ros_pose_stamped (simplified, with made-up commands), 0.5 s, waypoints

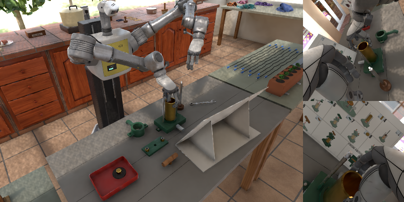R 657 -13 148, 0 0 -100, 100 -2 0, 50, tips 13 17 134, 26 83 135, 7 84 135, -11 46 60. L 601 204 264, 0 0 -100, -49 87 0, 27, tips 15 -29 134, 26 -72 135, 7 -72 135, -11 -44 71. Base. Camera 1269 -652 765, -63 53 -57, 65 76 -3
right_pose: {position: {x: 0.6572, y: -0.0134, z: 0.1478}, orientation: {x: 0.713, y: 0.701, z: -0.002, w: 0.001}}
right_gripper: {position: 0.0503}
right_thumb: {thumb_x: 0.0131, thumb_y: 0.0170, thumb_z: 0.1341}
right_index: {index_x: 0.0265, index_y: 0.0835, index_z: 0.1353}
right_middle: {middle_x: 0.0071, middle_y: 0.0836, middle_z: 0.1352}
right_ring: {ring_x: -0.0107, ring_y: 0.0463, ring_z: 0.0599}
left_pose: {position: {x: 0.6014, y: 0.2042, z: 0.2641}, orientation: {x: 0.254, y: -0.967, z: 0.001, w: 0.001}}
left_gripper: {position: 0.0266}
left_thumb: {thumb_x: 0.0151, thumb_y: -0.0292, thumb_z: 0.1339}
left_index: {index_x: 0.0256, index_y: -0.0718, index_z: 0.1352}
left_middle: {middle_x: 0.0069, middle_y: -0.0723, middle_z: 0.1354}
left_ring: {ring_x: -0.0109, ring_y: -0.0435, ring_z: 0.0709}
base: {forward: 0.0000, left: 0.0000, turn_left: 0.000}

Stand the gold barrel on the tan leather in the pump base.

right_pose: {position: {x: 0.6570, y: -0.0131, z: 0.1484}, orientation: {x: 0.711, y: 0.703, z: -0.001, w: -0.002}}
right_gripper: {position: 0.0368}
right_thumb: {thumb_x: 0.0151, thumb_y: 0.0540, thumb_z: 0.1241}
right_index: {index_x: 0.0241, index_y: 0.0640, index_z: 0.1314}
right_middle: {middle_x: 0.0062, middle_y: 0.0655, middle_z: 0.1301}
right_ring: {ring_x: -0.0107, ring_y: 0.0451, ring_z: 0.0610}
left_pose: {position: {x: 0.6009, y: 0.2038, z: 0.2645}, orientation: {x: 0.254, y: -0.967, z: 0.001, w: 0.001}}
left_gripper: {position: 0.0383}
left_thumb: {thumb_x: 0.0121, thumb_y: -0.0132, thumb_z: 0.1359}
left_index: {index_x: 0.0226, index_y: -0.0909, index_z: 0.1382}
left_middle: {middle_x: 0.0060, middle_y: -0.0553, middle_z: 0.1204}
left_ring: {ring_x: -0.0110, ring_y: -0.0436, ring_z: 0.0707}
